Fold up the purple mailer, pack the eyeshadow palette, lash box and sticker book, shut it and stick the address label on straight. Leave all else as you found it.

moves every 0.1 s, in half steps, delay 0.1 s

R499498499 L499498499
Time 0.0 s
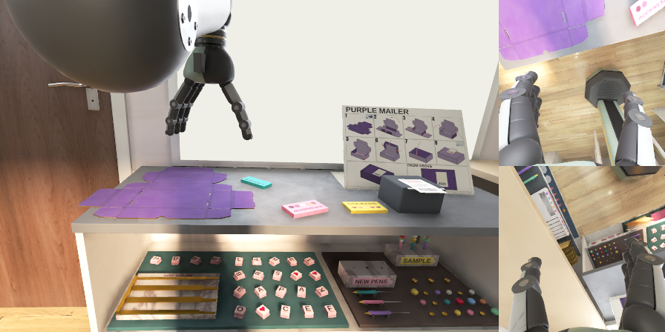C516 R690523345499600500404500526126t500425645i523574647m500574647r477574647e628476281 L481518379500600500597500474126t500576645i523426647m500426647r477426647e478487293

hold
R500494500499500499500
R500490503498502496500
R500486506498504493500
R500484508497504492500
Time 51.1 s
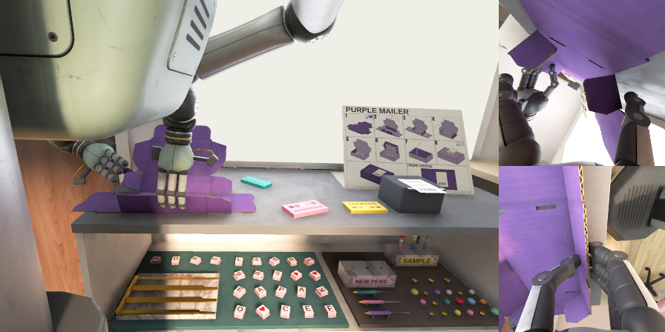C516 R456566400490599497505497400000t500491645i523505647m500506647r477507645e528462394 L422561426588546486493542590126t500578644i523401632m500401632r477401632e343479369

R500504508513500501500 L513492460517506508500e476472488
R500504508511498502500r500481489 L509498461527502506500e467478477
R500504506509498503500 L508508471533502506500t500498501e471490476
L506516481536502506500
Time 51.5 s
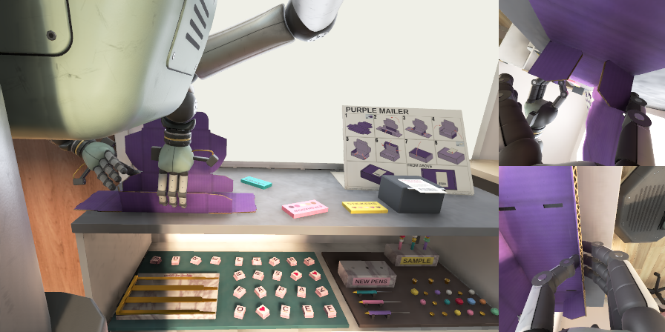C516 R456566401490599506506506400000t500490645i523505646m500505646r477505644e529461394 L424560419585552491494527596126t500580643i523401632m500401632r477401632e339474366

Rt500520490i500484492r500484490 L505520486537502504500
L504522487536502506500
L504514490521500504500
L505504494507500501500
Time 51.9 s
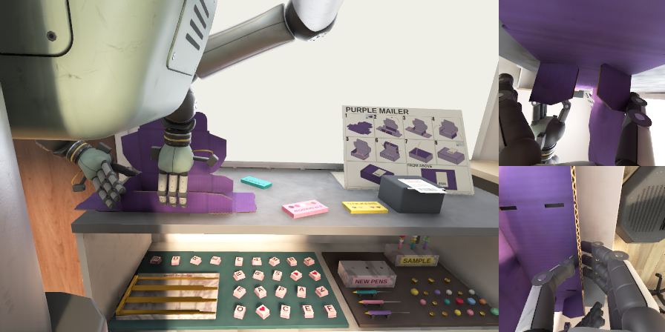C516 R456566402490599507506507400000t500490645i523505646m500505646r477505644e529461394 L424565418583556505494501600126t500581642i523401632m500401632r477401632e333474361

hold
hold
Rt500516493i500488494m500487493r500488493 L504500496t500501499i500499498m500499498r500499498
Rt500505498i500496498m500495498r500496498 Li500503501m500503501r500503501
Rt500499500i500501500m500501500r500501500 Li500507503m500507503r500507503
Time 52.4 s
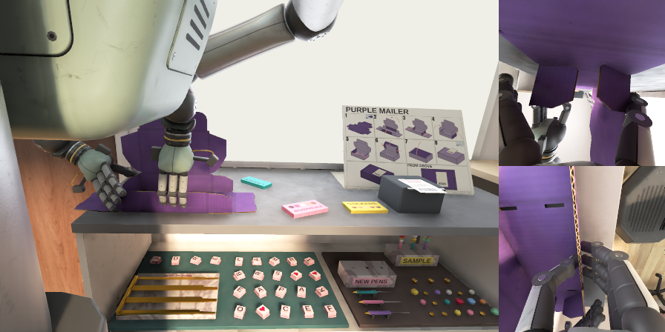C516 R456566402490599507506507400000t500490645i523505646m500505646r477505644e529461394 L424565418582556505493500600126t500581642i523401632m500401632r477401632e333474361

Lt500501500i500509506m500510506r500509506
R501504501t500499500 Lt500501500i500510507m500510507r500510507
Ri500501500m500500499r500501500 Li500511507m500511507r500511507
Rt500497500i500503500m500502500r500502500 Lt500499500i500510506m500511507r500510506
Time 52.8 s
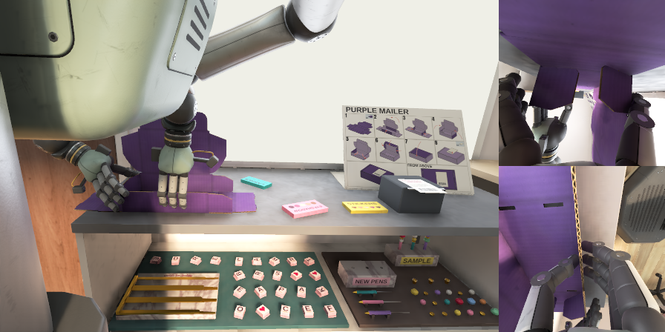C516 R456567402490599506506507400001t500488645i523507647m500507647r477507645e529462394 L425565417583556505494501600126t500585640i523410637m500410637r477410637e333475361

Rt500493500i500509500m500509500r500508501 Li500510506m500512507r500510506
Rt500491499i500511500m500513500r500514501 Li500511506m500507504r500501500
Rt500489499i500512500m500513500r500515501 Li500511504m500497498r500498499
Rt500489500i500512500m500512500r500514501 Lt500496502i500499500m500501500r500502501
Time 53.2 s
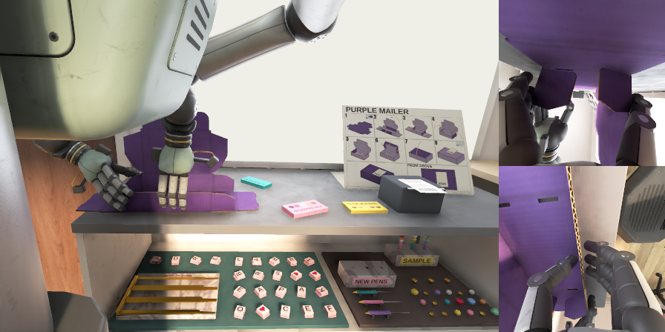C516 R455567402490599507506507400017t500482645i523516647m500516646r477517646e529462394 L425565417583556505494501600126t500585640i523424645m500421644r477419642e333474361

Rt500488500i500512500m500511500r500512501 Lt500490505i500499500m500505503r500507504
Rt500488500i500512500m500511500r500512500 Lt500484507i500503501m500511505r500511505
Rt500488500i500512500m500512500r500512500 Lt500483507i500507502m500512505r500510504
Lt500484506i500508503m500513505r500511504
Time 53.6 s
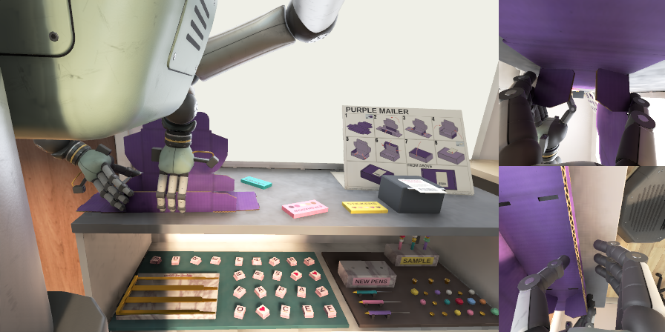C516 R455567402490599507506507400040t500470645i523528647m500528646r477530647e529462394 L425565417583556505494501600126t500579642i523425646m500422644r477422644e333474361

Rr500504500 Lt500486505i500508503m500514505r500510504
Rr500500501 Lt500487505i500510504m500514505r500509504
Rr500499500 Lt500486504i500510503
R503496500i500501500 Lt500484505i500511502m500515504r500509502
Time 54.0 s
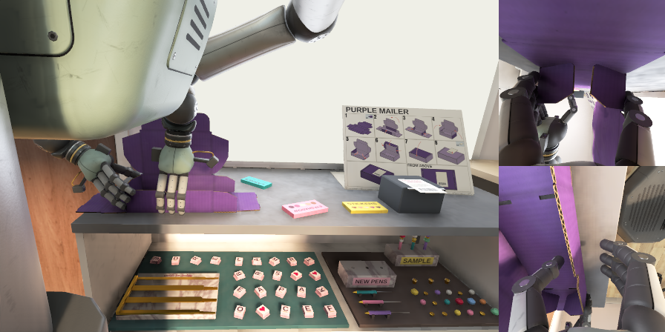C516 R455567402490599507506507400056t500462645i523536647m500536646r477538647e529462394 L424565417583556504494501600126t500573646i523430648m500427647r477428647e333474361

R503476500e501478501 L503506500503500500500
R507452501 L501512499504500501500
R519434506500500503500 L503514497504500501500
R532430516502500507500 L503516497504500501500
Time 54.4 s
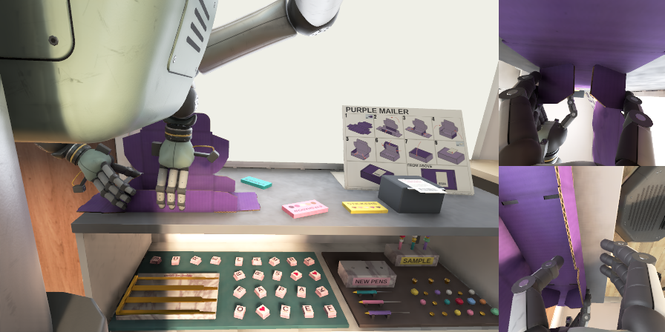C516 R456560402489599507506507400056t500462645i523537647m500536646r477537646e532455393 L425565418583556505494499600126t500573646i523432647m500427646r477428646e333475361

R558448538503498517500
R581470554504496525500
R594482563504496528500 Lt500485505i500510503m500516504
R596486565505498530500e624512432
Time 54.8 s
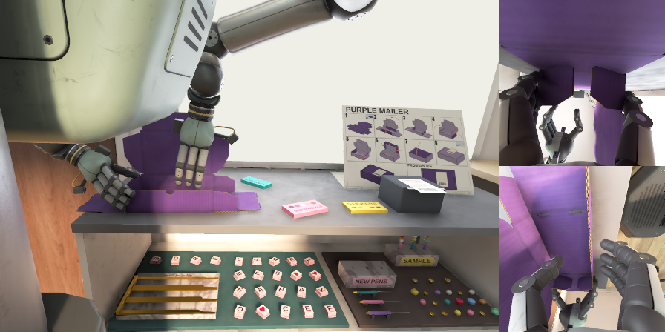C516 R467551410478597509506510401057t500462645i523537647m500536646r477537646e550453387 L425565418583556505495498600126t500574645i523432647m500427646r477427646e333475361

R595498553505498530500e605516428
R596512546505496530500
R582522547504496525500
R566528556504498520500
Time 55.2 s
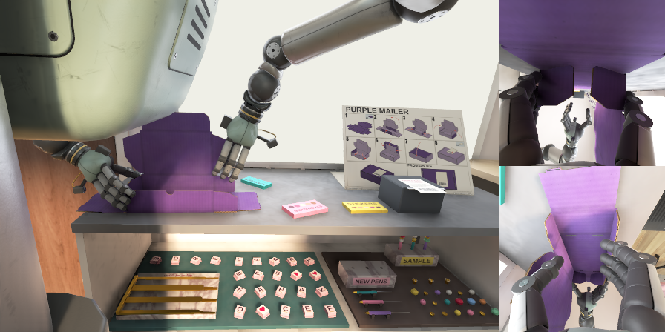C516 R487550422458590511506515401057t500462645i523537647m500536646r477537646e574457372 L425565417583556505495498600126t500575645i523432648m500427646r477428646e333475361

R530524556502498510500 Lt500485505i500511503r500507503
R506518552
R495508531
R499502510
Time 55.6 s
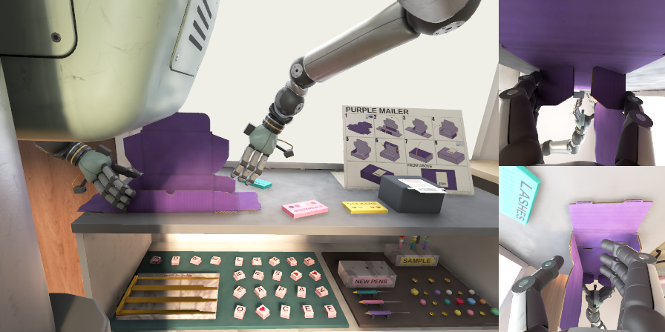C516 R496555435450586512506517402057t500462645i523537647m500536646r477537646e574461371 L425566418583556505495498600126t500575645i523432648m500427646r477428646e333475361

hold
hold
R486520500488500486500
R472540498475500474500
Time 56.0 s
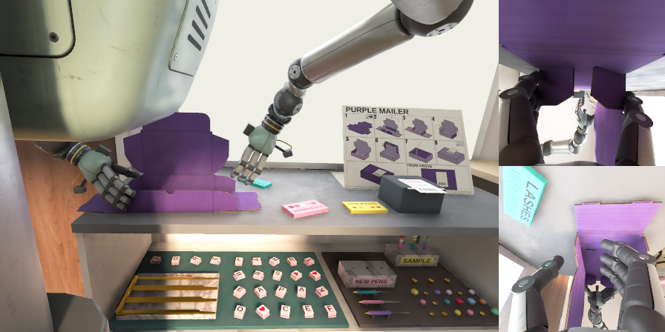C516 R496555435450586512506517402057t500462645i523537647m500536646r477537646e574461371 L425565417583556505495498600126t500575645i523432648m500427646r477428646e333475361

R456544483477498475500
R456536465484500482500 Lt500486504i500512503r500506501
R467518445484500491500
R475498436481500496500e485496508
